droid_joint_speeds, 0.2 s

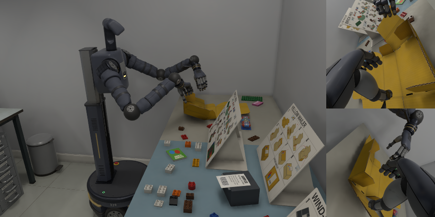R joints 39 40 -27 106 81 -72 -48, 543 -147 176, 33 17 -93, 13 96 23, 73, tips 15 3 124, 21 91 125, 4 91 125, -13 91 121, -27 90 109. L joints 56 17 -29 73 69 -85 -51, 639 88 166, 14 -10 -98, -19 97 -12, 68, tips 15 -6 125, 21 -89 126, 4 -89 126, -13 -89 122, -27 -88 109. Torso joints 683. Base. Camera 550 -1775 726, -9 93 -36, 100 8 -5

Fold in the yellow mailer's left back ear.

[0.67, -0.53, -0.51, -0.65, -0.25, -0.43, 0.33, 0.20, 0.000, -0.006, 0.000, 0.000, 0.000, 0.000, 0.000, 0.006, 0.000, 0.000, 0.006, 0.000, -0.002, 0.007, -0.001, -0.29, 0.30, 0.42, 0.17, 0.10, 0.35, 0.05, 0.38, -0.001, -0.008, 0.001, 0.000, 0.013, 0.000, 0.000, 0.014, 0.001, 0.000, 0.016, 0.000, -0.002, 0.016, 0.002, 0.000, 0.001, 0.000, 0.00]
